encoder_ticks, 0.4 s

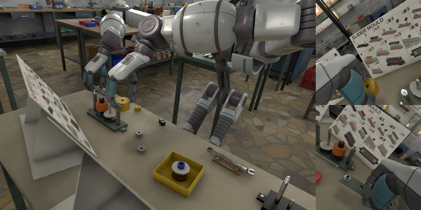R joints -6 100 32 134 58 -58 62, 601 -350 62, 0 0 -100, 100 0 0, 24, tips 21 35 153, 30 79 155, 6 80 155. L joints 149 34 -109 114 71 -70 82, 731 13 173, 0 0 -100, -100 5 0, 41, tips 21 -26 153, 30 -88 155, 5 -86 155. Torso joints 349. Base. Camera 1152 532 514, -67 -57 -47, -67 74 7
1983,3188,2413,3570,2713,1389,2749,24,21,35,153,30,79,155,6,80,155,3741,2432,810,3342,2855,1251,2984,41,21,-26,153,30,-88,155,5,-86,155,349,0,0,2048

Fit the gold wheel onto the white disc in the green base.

1987,3185,2414,3571,2715,1386,2747,9,23,58,147,29,65,150,6,71,151,3732,2324,841,3326,2861,1243,3029,26,23,-44,150,29,-75,152,6,-80,153,348,0,0,2048
